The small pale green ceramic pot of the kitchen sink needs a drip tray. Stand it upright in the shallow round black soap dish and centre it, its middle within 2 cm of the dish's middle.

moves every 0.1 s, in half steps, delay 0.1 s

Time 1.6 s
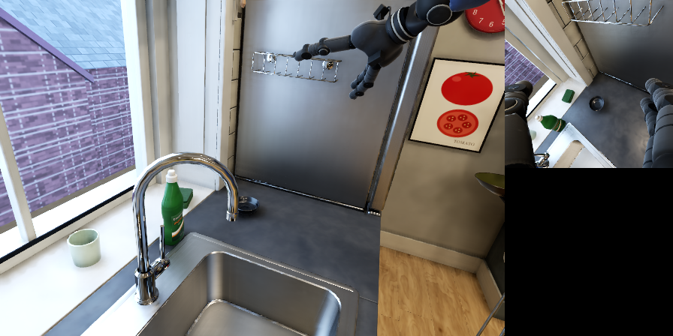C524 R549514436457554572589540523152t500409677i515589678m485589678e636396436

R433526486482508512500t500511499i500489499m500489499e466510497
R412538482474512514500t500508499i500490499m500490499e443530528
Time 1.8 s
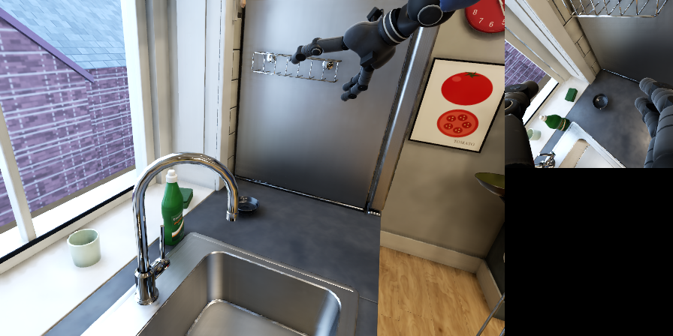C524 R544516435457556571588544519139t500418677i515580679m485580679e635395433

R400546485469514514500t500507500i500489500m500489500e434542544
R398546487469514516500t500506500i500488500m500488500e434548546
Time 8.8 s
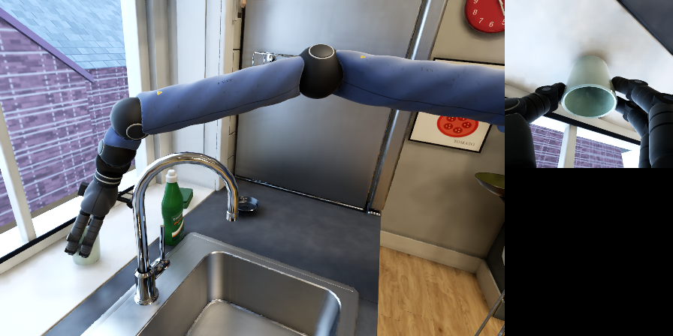C524 R403622401462592494514500401059t500459676i515539678m485542678e542513427

R503452497e495472488
R503464497e494480486
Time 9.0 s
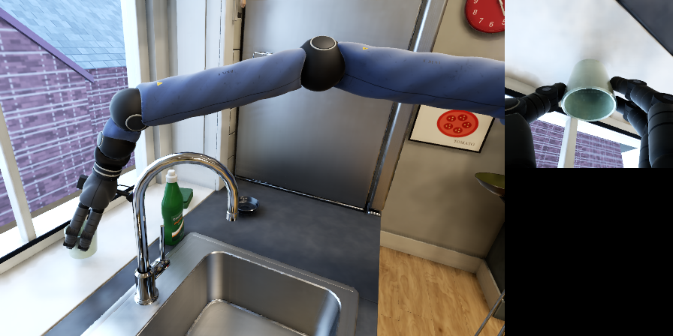C524 R403617401462592494514500401058t500459676i515537677m485542678e542508427

R503464497t500529492i500483496m500473494e494478486
R503454497e494470484
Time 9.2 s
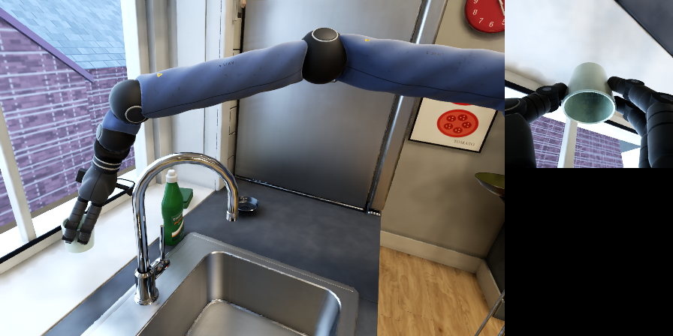C524 R403613401462592494514500401056t500459676i515534677m485542678e542505427

R503450497i500486497e494466486
R503450497e494466486
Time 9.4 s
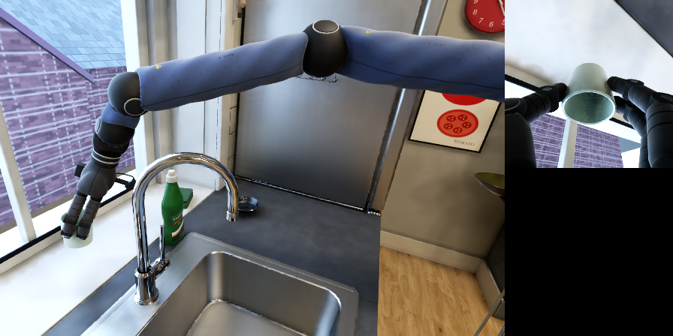C524 R403609401462592494514500401056t500460676i515534677m485542678e542500427

R502450499e494466486
R502450499t500527493m500473494e494466484
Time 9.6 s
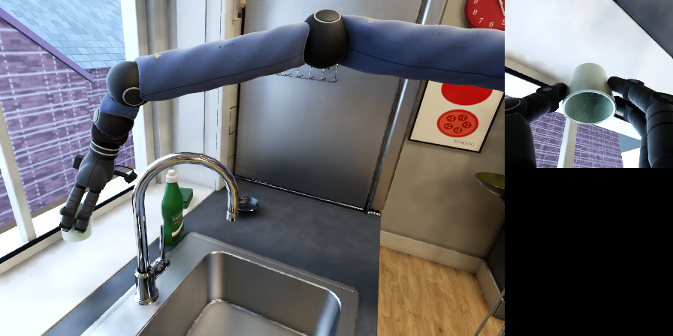C524 R403604401462592494514500401056t500460676i515534677m485542678e542495427

R502450499e494466484
R503448497e495466486
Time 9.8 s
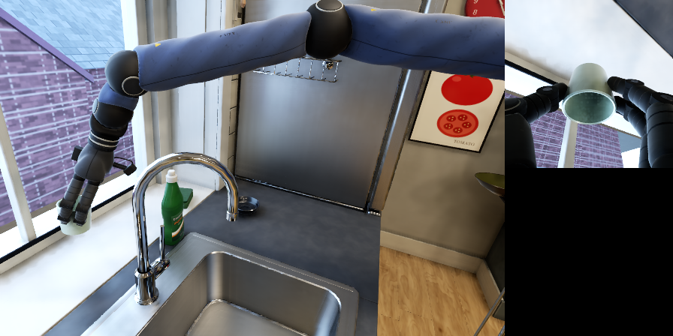C524 R403599401462592494514500401056t500460676i515534677m485542678e542490427

R501454496e495470488
R503468497e494484484
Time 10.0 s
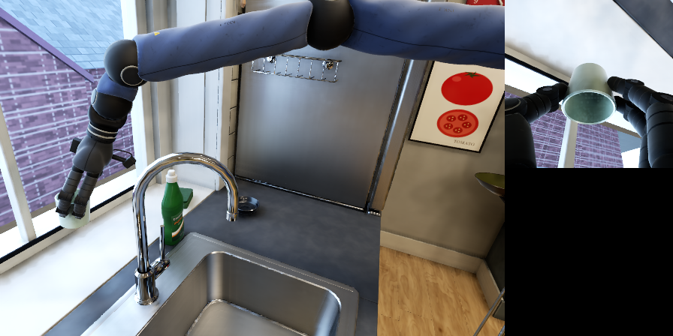C524 R403594401462592494514500401056t500460676i515534677m485542678e542485427

R503476497t500526493i500487497m500474494e492490483
R502484499t500525493
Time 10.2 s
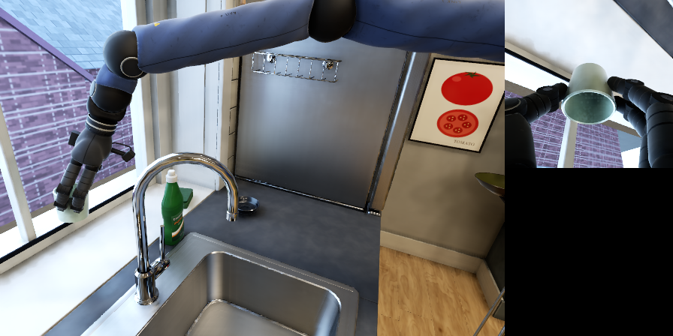C524 R403591401462592494514500401056t500460676i515534677m485542678e542482427

R503492497m500475494
hold
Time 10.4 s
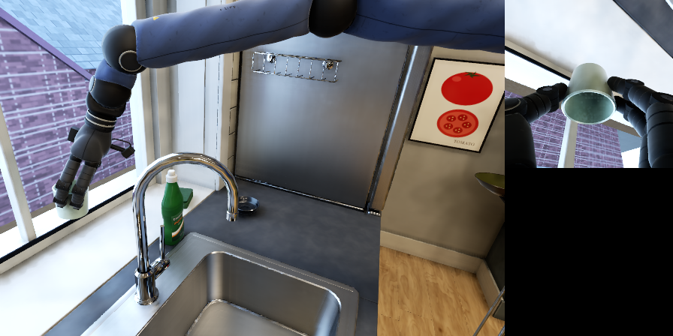C524 R403589401462592494514500401056t500460676i515534677m485542678e542480427

hold
hold
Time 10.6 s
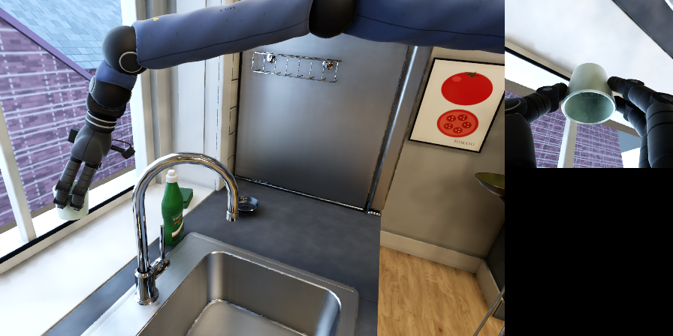C524 R403589401462592494514500401056t500460676i515534677m485542678e542480427

R504494501
R514492526500504500500t500522495i500490498m500479496
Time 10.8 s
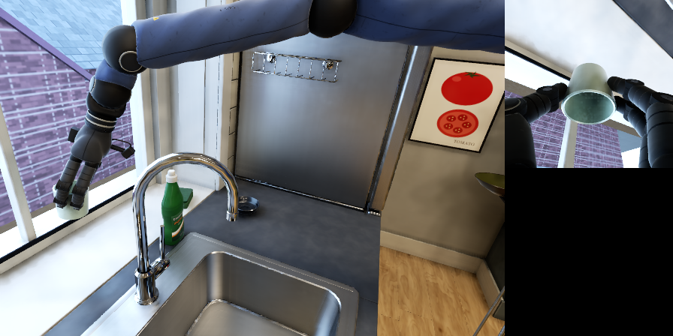C524 R403589401462592494514500401056t500460676i515534677m485542678e542480427

R522490556500508500500t500519495i500492498m500481496
R529488574500510500500t500517497i500493499m500483497
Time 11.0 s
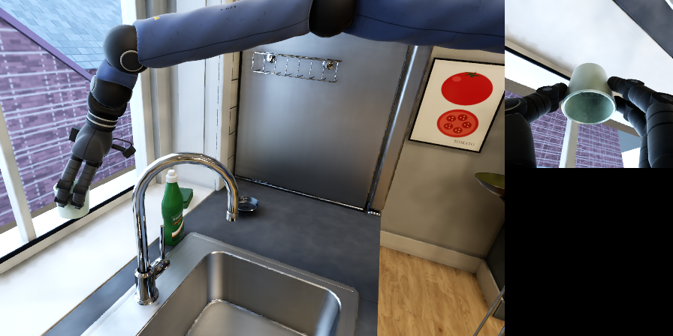C524 R404589403462592495513500401056t500460676i515534677m485542678e542480429

R529490568500508500500t500516497i500494499m500484497
R519492543t500515497i500495499m500482496
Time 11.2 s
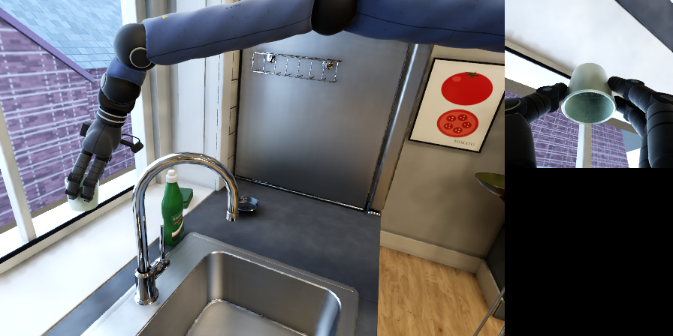C524 R407588411462592496509500400057t500460676i515535677m485543678e545478436

R509496511500502500500t500515497m500483497
Rt500514497i500496499
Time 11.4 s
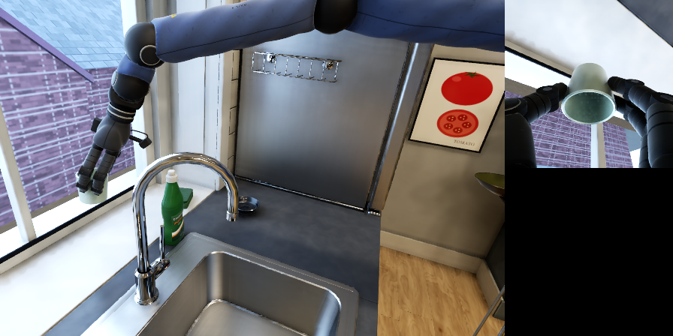C524 R409587417461592497508500400057t500459676i515535677m485543678e547478440

hold
R501496496m500484497
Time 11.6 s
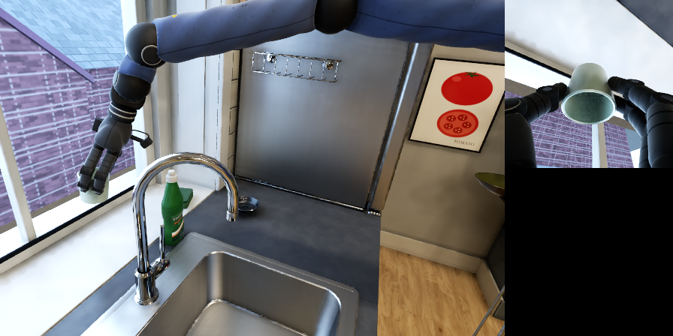C524 R409588417462592497507500400057t500459676i515535677m485543678e547478441

Rt500513498e494522490
Re497544497
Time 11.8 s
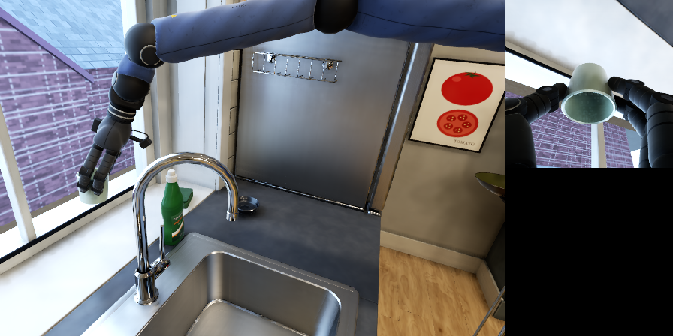C524 R409588417462592497507500400057t500459676i515535677m485543678e547478440

R502496499e496554499
Ri500497500e497556495
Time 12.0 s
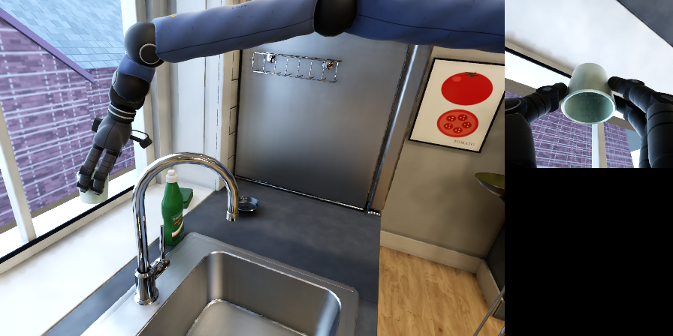C524 R409587417462592497507500400057t500459676i515535677m485543678e547480442

R501496498e494554492
Re498558491
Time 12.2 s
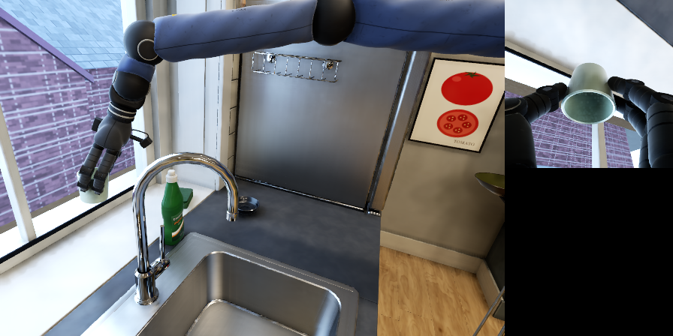C524 R409587417461592497507500400057t500459677i515535677m485543678e547485443

Re497552489
Re497550487
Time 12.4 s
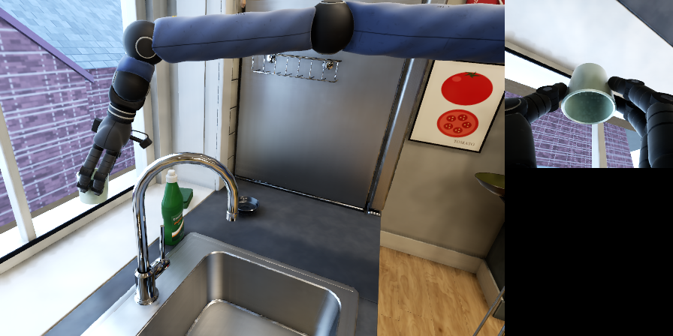C524 R409588417462592497507500400057t500459677i515535678m485543678e548490443

Re498550485
Re496550482
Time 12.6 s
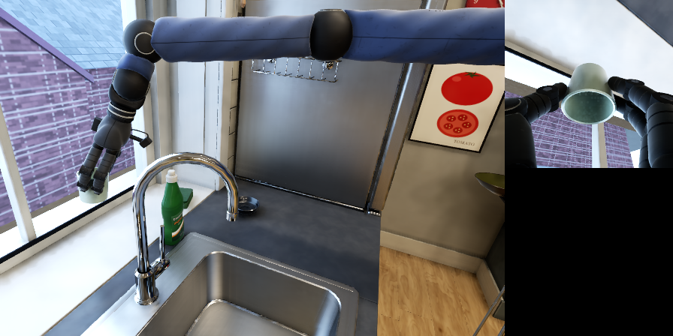C524 R409587417462592497507500400057t500459677i515535678m485543678e548495444

Re497546481
Re496546478
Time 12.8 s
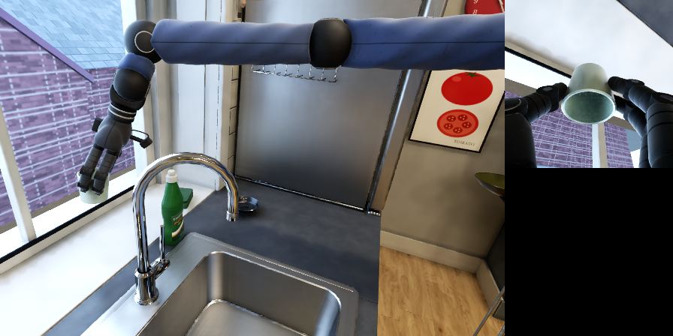C524 R409587417462592497507500400057t500459677i515535678m485543678e548500444

Re498544479
R503496497e498542479
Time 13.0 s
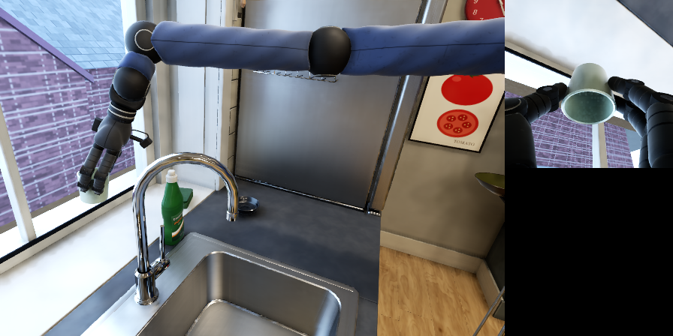C524 R409587417462592497507499400057t500459677i515535678m485543678e549504443

Re498544477
Re497540474
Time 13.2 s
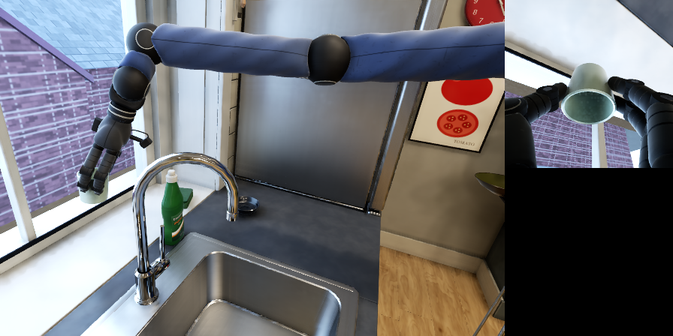C524 R409587417462592497507499400057t500459677i515535678m485543678e549509442

Re497536474
Re497534474
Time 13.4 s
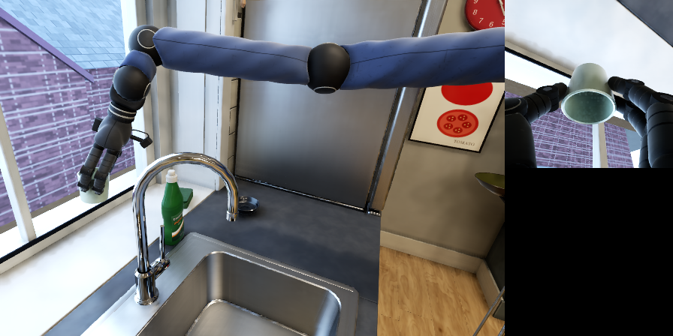C524 R409587417462592497507499400057t500459677i515535678m485543678e549514441

Re497536472
R504498495e497536472
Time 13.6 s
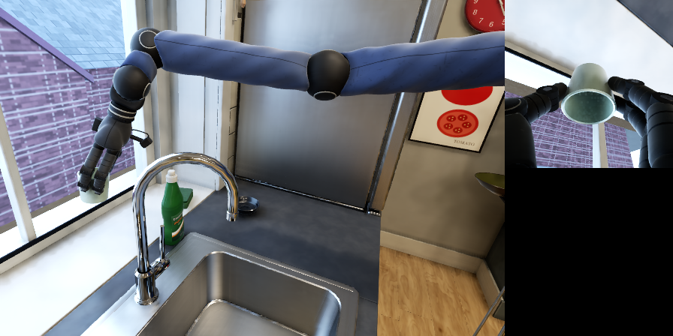C524 R409587417462592497507499400057t500459677i515535678m485543678e550517439

Re497534472
Re497532472
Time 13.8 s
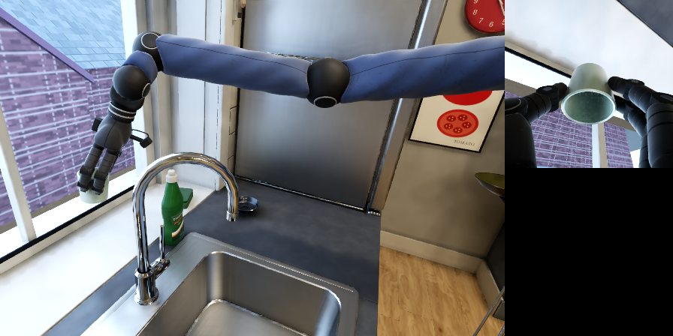C524 R409587417462592496508499400057t500459677i515535678m485543678e550522437

Re498532470
Re500532471
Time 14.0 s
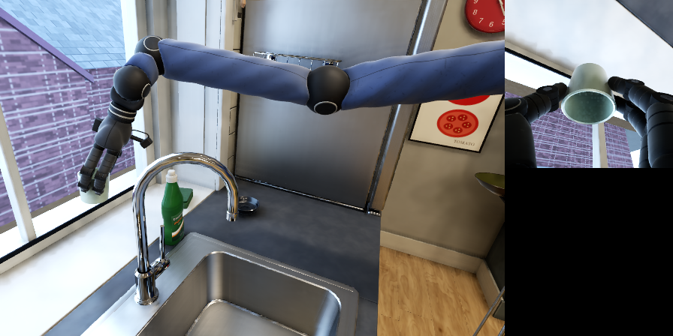C524 R409587417462592496507499400057t500459677i515535678m485543678e550526435

Re500532471
Re500532469
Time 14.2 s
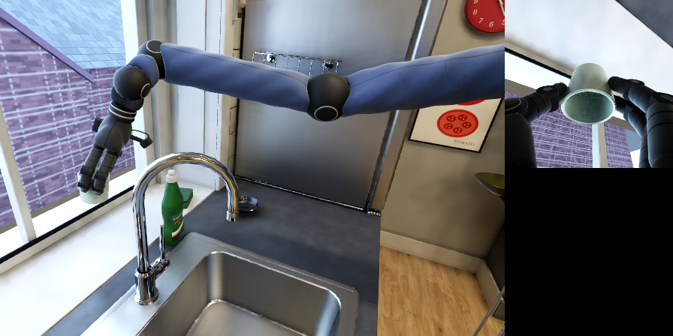C524 R409587417462592496508499400057t500459677i515535678m485543678e551530433

Re500532469
Re502532469
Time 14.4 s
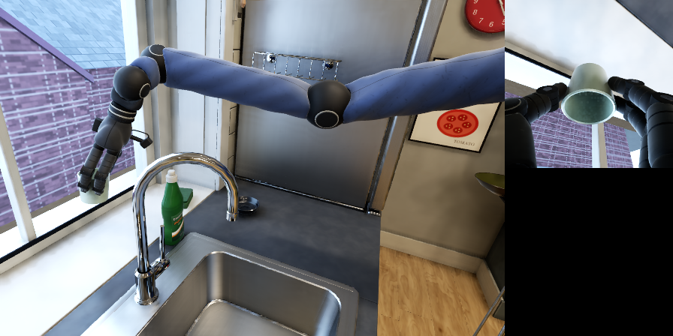C524 R409587417462592496508499400057t500459677i515535678m485543678e551534430

Re503532468
Re503532468
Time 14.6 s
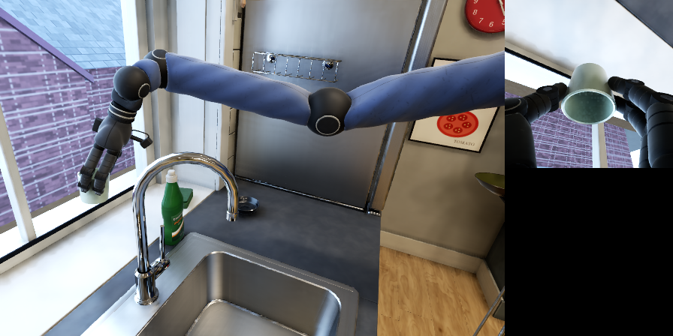C524 R409587417462592496508499400057t500459677i515535678m485543678e552538427

R502496494e505532468
Re505532468
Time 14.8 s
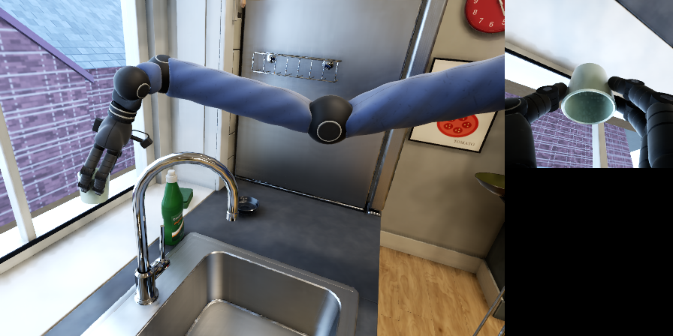C524 R409587417462592496508499400057t500459677i515535678m485543678e552541423

Re505526472
hold
